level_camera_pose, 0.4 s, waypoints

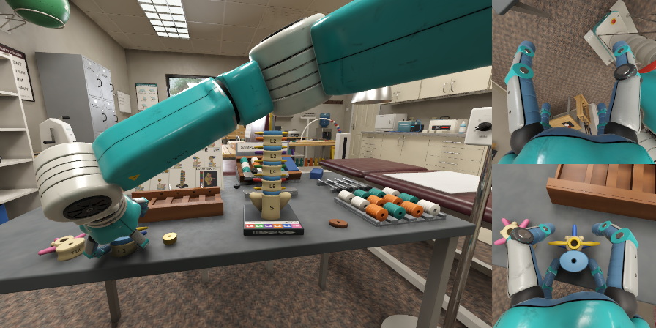R -251 207 348, -29 68 67, 84 52 -17, 73, tips 0 -44 123, 42 0 123, 0 42 123, -41 0 123. L -358 -61 43, 0 100 0, 89 0 45, 126, tips 0 73 123, 73 0 123, 0 -73 123, -73 0 123. Base. Head -27 11. Camera 246, 0 19 98, 100 0 0
R437552337471568567584552483073t500500500i500500500m500500500r500500500 L410485261500600500589500545126t500500500i500500500m500500500r500500500 B500500500 E500500

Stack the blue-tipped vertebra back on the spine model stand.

R437552337471568567584552483064t500507500i495500500m500498500r501500500
